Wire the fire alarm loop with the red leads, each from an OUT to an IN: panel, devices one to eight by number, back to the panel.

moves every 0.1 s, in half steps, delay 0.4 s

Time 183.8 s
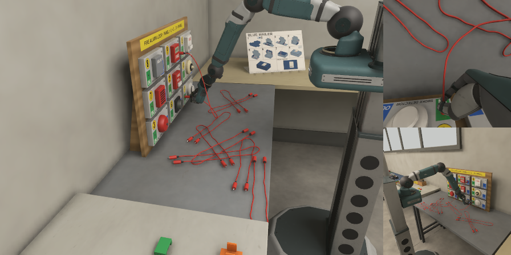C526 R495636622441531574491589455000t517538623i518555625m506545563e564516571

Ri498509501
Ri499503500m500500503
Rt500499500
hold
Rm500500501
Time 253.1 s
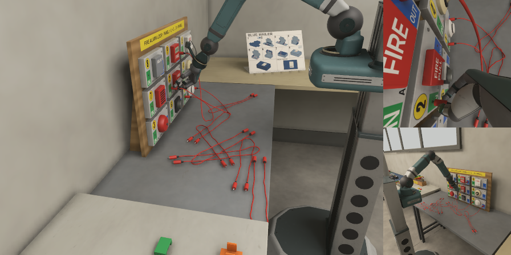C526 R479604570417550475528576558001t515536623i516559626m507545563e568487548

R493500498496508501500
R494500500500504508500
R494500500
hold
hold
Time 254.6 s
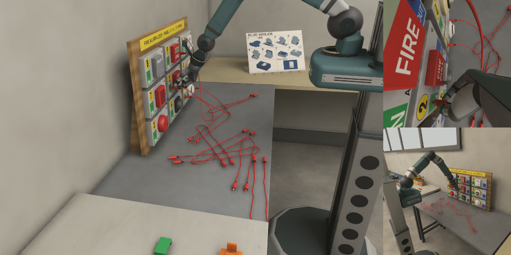C526 R479603571421555473532574559001t515536623i516559626m507545563e568487548

R493498498492512497500
R491494502498500489500
R491494505503488486500
R493496504506486495500
R494500503507490505500
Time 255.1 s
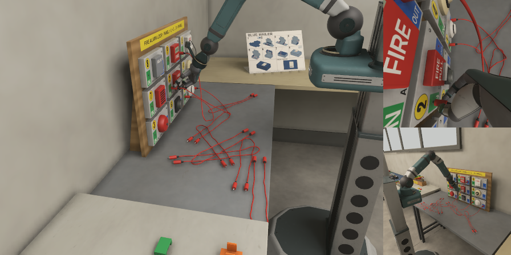C526 R479604570417550475528576558001t515536623i516559625m507545563e568487548

R494500503504498507500
R494500500498506507500
R494500500
hold
hold
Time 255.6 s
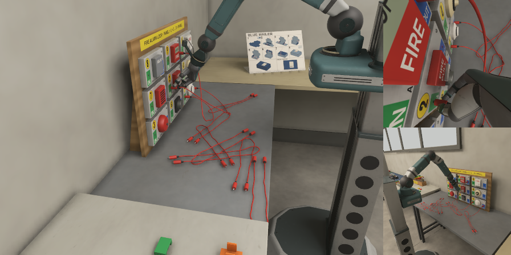C526 R479603571421554471528573562001t516536623i516559625m507545563e568487548

R496500501t502506498i501493498
R497500500t500501500i500499500
Rt500498500i500502500
R497500500t500496500i500504500
R503506497500502506500
R512510495499504511500
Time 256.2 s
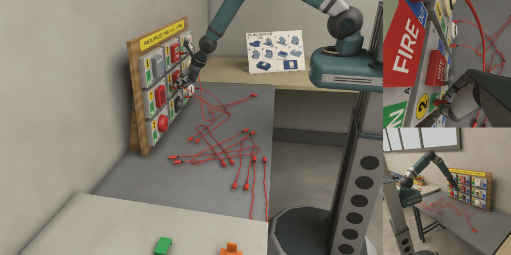C526 R479603571419553473528574561002t516535624i516559626m507545563e568487548

R517510492501506516500i499502500m500499503
R519508494502506517500t500499501m500497504
R514506495501504513500t500498501m500499507
R509504498501502507500m500500504
R504502499500502503500m500500503
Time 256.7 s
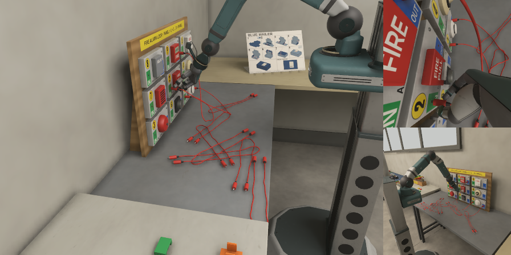C526 R480604570416548475525576560007t515531624i516563626m507545563e568487548

Rm499500502
R500500500500500500500
Rm500500502
Rm500500502
Rm500500502
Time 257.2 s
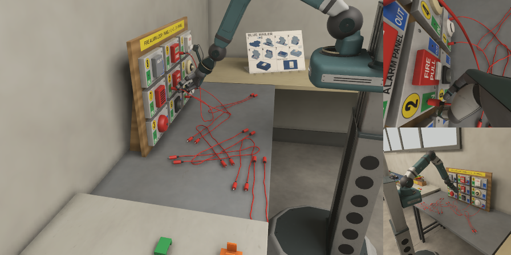C526 R483605569412541477520577560009t515530624i515565626m507543569e567487548

Rm500501502
R499500499
R499502499t500505500i501493500m500501502
hold
Rt500505500
Rt500504499i501495498m500500499
Rt500504500i500497500m499500500
R499496501t500504499i501495499m500500499
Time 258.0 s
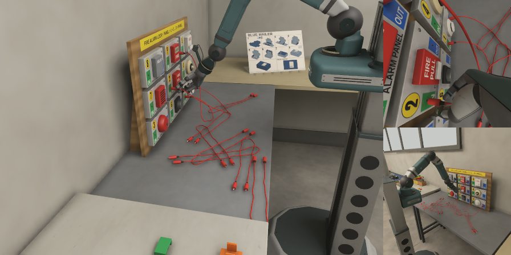C526 R482606569412541477520577560006t515532625i515562626m506543574e567488548

R494492503t500507497i501491497m500500497
R490492504t501505498i501493497
R486494505m500500497
R481494503t502508498i502492497m500500497
R477494505t502509497i502490497m500500497
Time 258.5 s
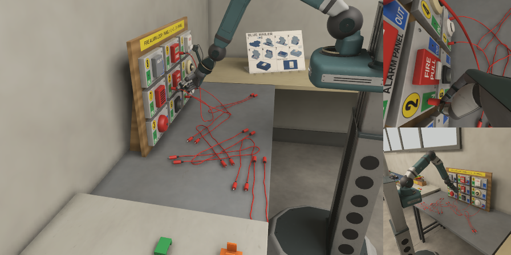C526 R482605569412541477520577560000t515537624i516556626m506543574e567488548

R474496505m500500497
R473496506t502503499i501495498m500500497
R479496503t502504499i501494498
Rt502504499m500500499
Rm500500501
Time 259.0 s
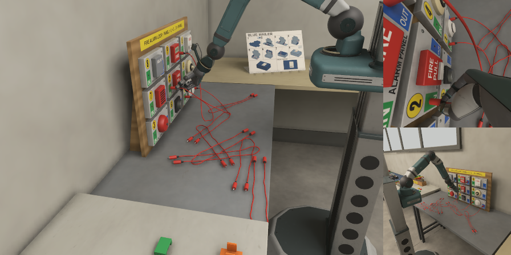C526 R481604570412541477521577560000t514538623i516556625m506544569e567488548

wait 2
R486496502
R493498501
R499498499
R503498497t502503500i501495499m500500501
Rt500501500i500499500
Rt499499500i500501500m500500499
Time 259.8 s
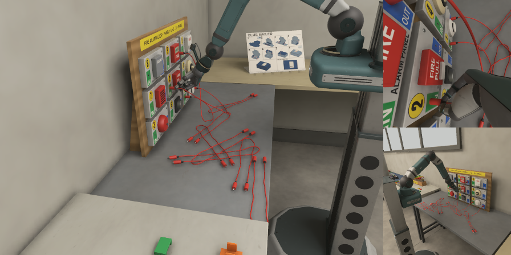C526 R480604570412542477521577560000t514538623i516557625m506544568e567488548

Rt499497500i499503500m500500499
Rt499495500i499505500
R501500499t500494500i499508499m500500502
Rt501495500m500500505
R500500500t502496500i500504500m500500505
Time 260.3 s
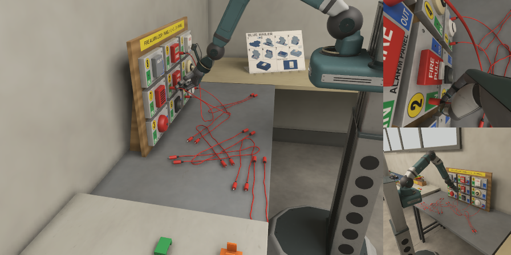C526 R481604569412541477520577560000t514537624i516558626m506544568e567487548

Rm500499503
Rm500500502
hold
hold
R518494502500502500500t500499501m500500501
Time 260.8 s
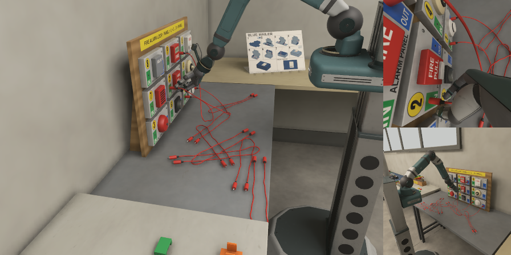C526 R481604569412541477520577560010t515530624i515566625m507544572e567487548

R537488504
R552484501500504500500
R561484493
R573486485
R580490478503498500500
R576496471509488498500
R565504467516476494500
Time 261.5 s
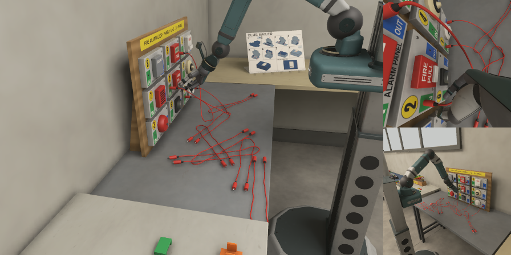C526 R488602570411540478521578560012t515528625i515566625m507543574e571483548

R550512465526464493500
R538520462533454492500
R532524458539446489500
R527524456540442488500
R525526456542442489500
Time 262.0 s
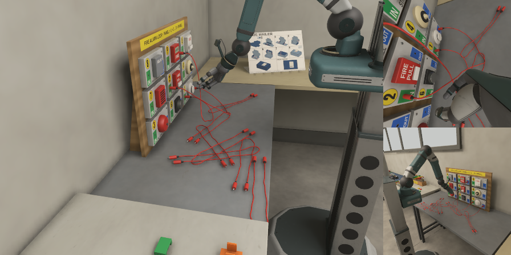C526 R508600563414544474517573566011t515528625i515566625m507543574e578475546

R520530457542440489500
R507540461540440490500
R490550463541440492500
R470562468541440492500
R456572473541440492500
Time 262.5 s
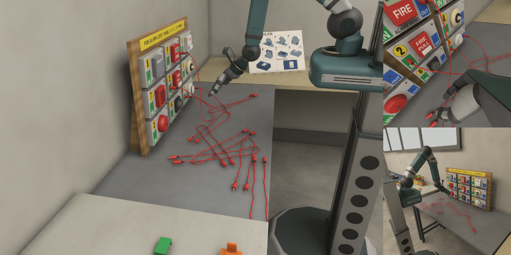C526 R517607553435562456487548587011t515528625i515566625m507543574e575477544

R447578475540442493500
R447580478536446494500
R458576484526462495500
R474566489516478499500
R487538495506490500500
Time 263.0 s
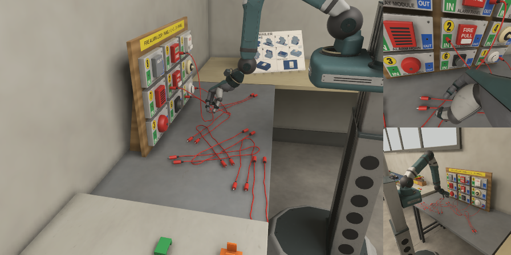C526 R515623543470586459436514576011t515528625i515566625m507543574e565489542

hold
hold
hold
R500500500
hold
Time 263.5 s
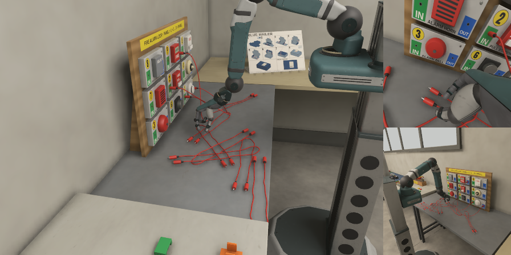C526 R506642539484594471416503555011t515528625i515566625m507543574e556506539

hold
R489512491500498500500
R477526483500496500500
R477530481500494500500
R482528484
R489526491500498500500
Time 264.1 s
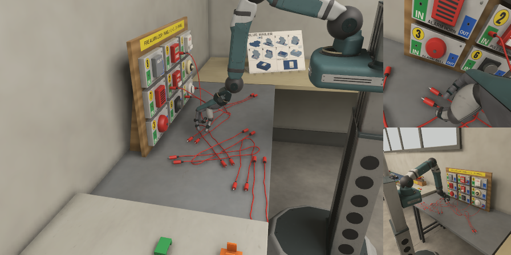C526 R505642539484594471416503555011t515528625i515566625m507543574e556506539

R493522495
R497518497
R499514499
R500508500
hold
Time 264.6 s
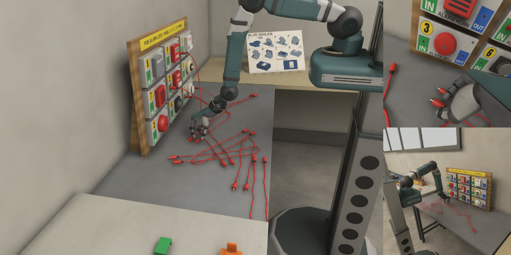C526 R500650535486594470414503552011t515528625i515566625m507543574e553514537

hold
Rt500506500i500497501
hold
Rt500506499i500496500
Rt499506500i500493500
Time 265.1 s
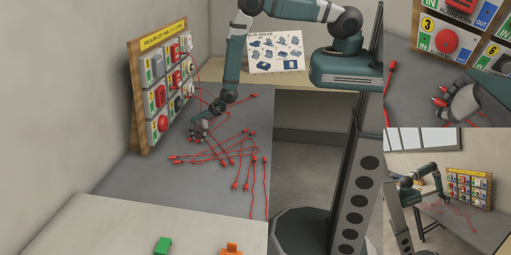C526 R500652535485594470414503552011t515528625i516565625m507543574e552516537

Ri500493500
Rt500504500i501492499
Rt501503499i501494498
Rm500500498
Rm500500497
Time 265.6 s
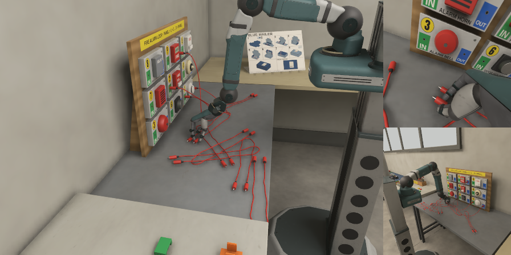C526 R500652535485594470414502552003t515535624i516562626m507543574e552516537

Rt500503499
hold
hold
R503504500488514508500
R504506504478530517500
R503506506472534523500
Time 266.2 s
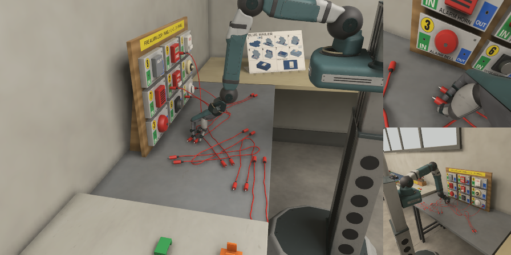C526 R500652535485594470414502552002t515535625i516560626m507544572e552516537

R503508506471534524500
R503508506470532527500
R504510507472528531500
R504510507472526534500
R504510504473522533500
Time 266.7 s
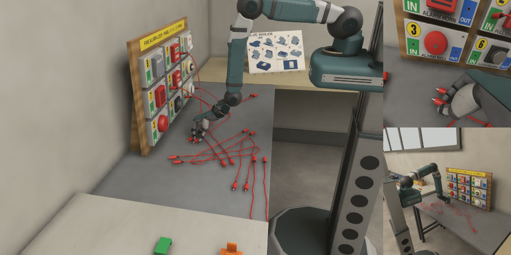C526 R500652535469587462424501565002t515534625i516559626m507544571e551520538

R503508503482512522500
hold
hold
Rt500506498i500496499m500500499
R500502503500500500500t500511496i501492497m500500498
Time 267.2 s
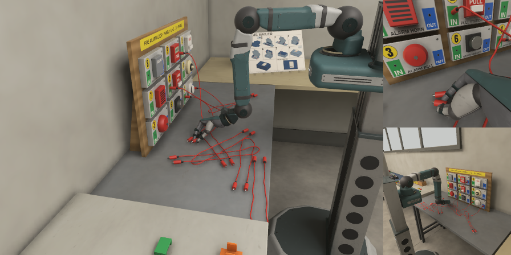C526 R499652536437562453442502581002t516534625i516559626m507544571e550533539

Rt501516495i502487496m500500497
R501500501t501516494i502487495m500500497
R501484501m500500497
R499466501t500513495i502489496m500500497
R503448503499502499500t500508498i501492498m500500497
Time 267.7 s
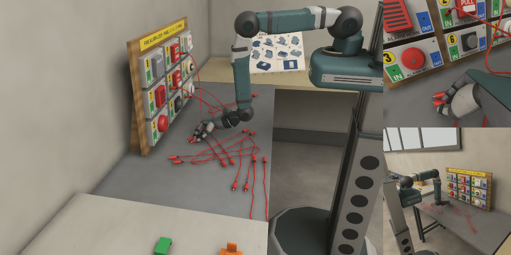C526 R499652536434558453443502582001t516535625i516558626m507544570e550536539

R510440508496504498500t500506498i501493498
R527438524489512497500m500501498
R546440542483520494500t501507498m500501499
R561442552479526492500t501508498
R565444557478528491500t501510497i501491497
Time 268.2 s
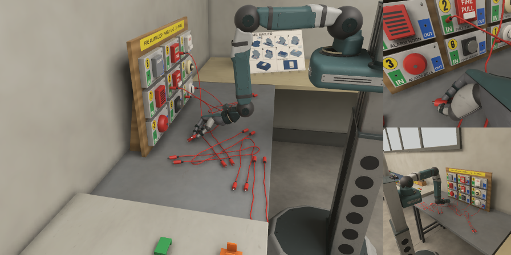C526 R500646537434559453444503583001t515536624i516559626m507544566e550529539

R562446559476530492500t501511497i501490497m500500499
R560446562476534492500t502512496i502489496
R551450567476534492500t502514496i502487496
R538452571475536493500t502515495i503486495
R525456575475536493500i502486495
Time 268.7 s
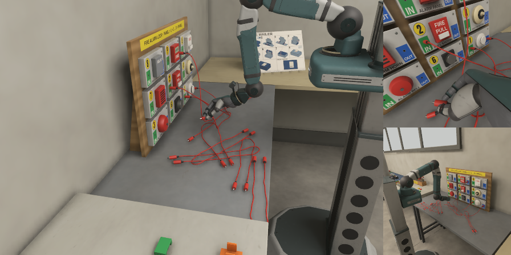C526 R512629548429556457461520590001t515535624i516559626m507545564e556509547

R515458581475536493500
R503460586476536495500
R492464589476536495500
R482468584479532495500
R474472578482528495500
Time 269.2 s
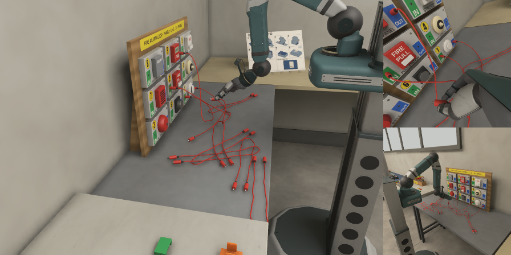C526 R524616567420552469493543590001t515536624i516559626m507545563e568490556

R466476569486522497500
R458482558490516498500
R450488543493508498500
R443494533
R438498527t501510497i501490497m500500499
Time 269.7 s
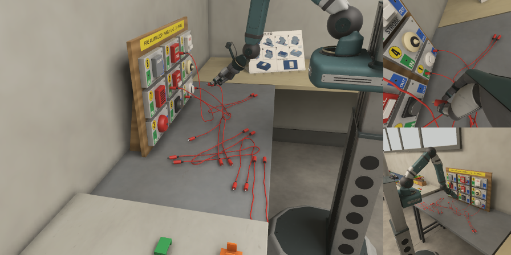C526 R521606589415550484522561577001t515536624i516559626m507545563e580479561

R434500523500498500500t501509497i501491497
R433500521500496500500t501507498i501493498m499500500
R437500520i501493498m500500501
R461500511
Rm500500501
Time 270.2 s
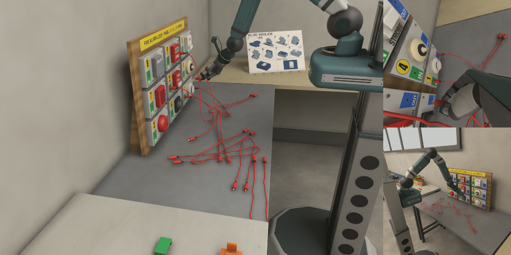C526 R506603601415551487528565571001t515536624i516559626m507545563e579482562

hold
hold
Rm500500501
hold
R500498500
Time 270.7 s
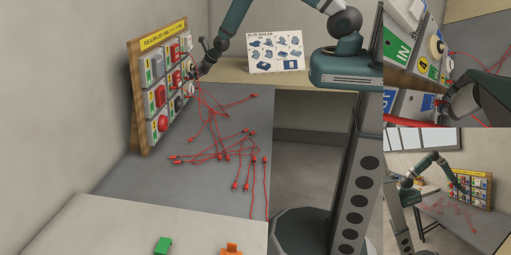C526 R493603604415551485526565571001t515536624i516559626m507545563e574487563

hold
R499500501
R493500501499498493500
R489498502495496486500
R487496501492496483500
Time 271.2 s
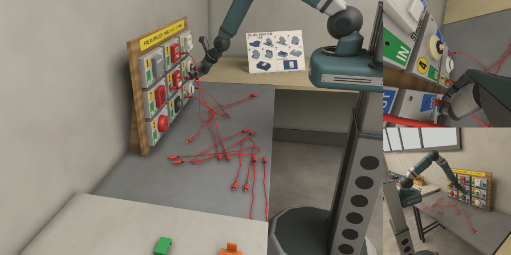C526 R494603604415550485526565571001t515536624i516559626m507545564e575487563

R489498502494496484500
R493498501
hold
hold
R500500500499500499500
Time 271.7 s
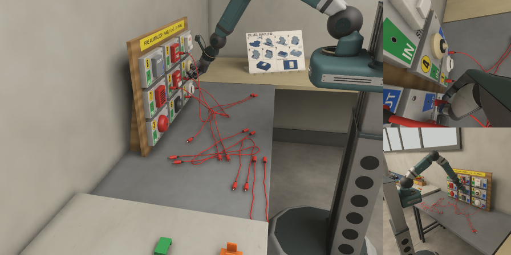C526 R492603604419556482529565570001t515536624i516559626m507545564e574487563

hold
hold
hold
R500500500500498500500
R499500501
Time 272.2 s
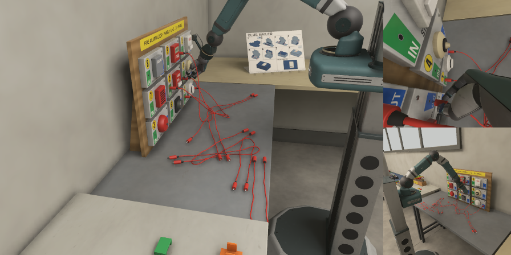C526 R491603604422559480532565569001t515536624i516559626m507545564e574488563

R494500503500498500500
R490500504
R491500502
R494498503
R496498501500502503500
R496500501498504504500
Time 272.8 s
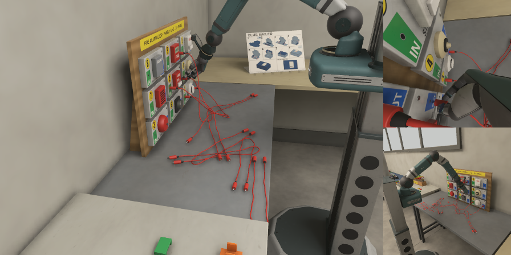C526 R490603605423560479532565569001t515536624i516559626m507545564e574488563

R494502500502502509500t502509497i502491497
R496502501508496509500t502511497i502489497m500500499
R496500501507490502500t503512496i502488496
R494496503503488492500t503513496i502486496
R493494504498492486500i502485495m500500499
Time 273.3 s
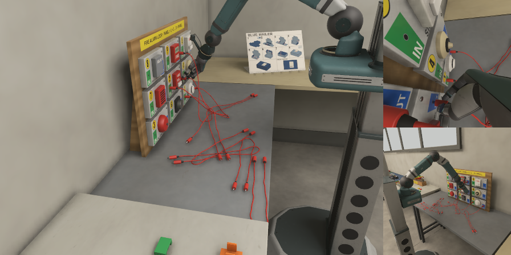C526 R489603605422559480532565569001t515536624i516560626m507545564e573489563

R493496504493498487500
R496498501492508494500t503513495
R496502498491514502500
R497504497495514510500
R497504497501510516500
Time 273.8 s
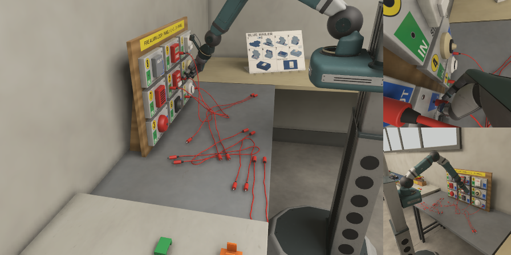C526 R489603605425562477529562573000t515537624i516560626m507545563e573489564

R497504500508500515500
R496500501511488506500
R493496504509484495500
R491494505502486487500
R493496504495498488500
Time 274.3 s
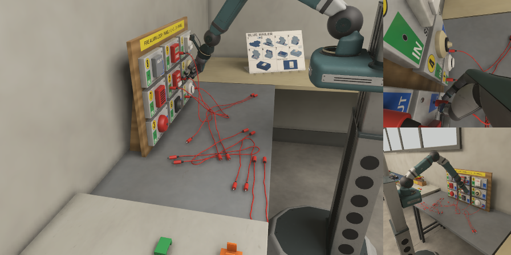C526 R488603605422559480534566567000t514537624i515560626m507545563e573489563

R494500500490508495500
R494500500496508501500
R496500498503502506500
R497502500503500506500
hold
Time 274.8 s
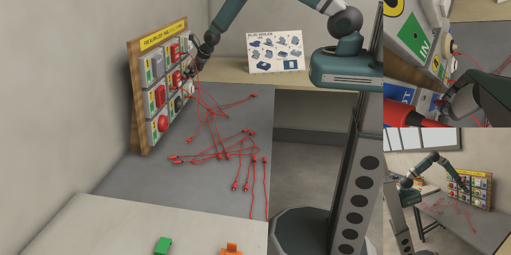C526 R488603606425562477530563572000t514537623i515560626m507545563e573490564

hold
hold
R496500498498506507500
R497502497497512511500
R497500500496508501500
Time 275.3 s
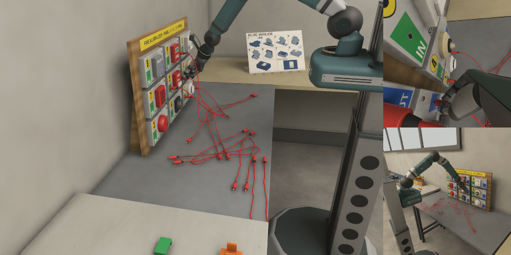C526 R488603605423560479531564570000t514537623i515560626m507545563e573490564

R494496503493502490500
R491494505499492487500t504512496
R491496505505482490500
R494498503511484501500
R496502501511492512500
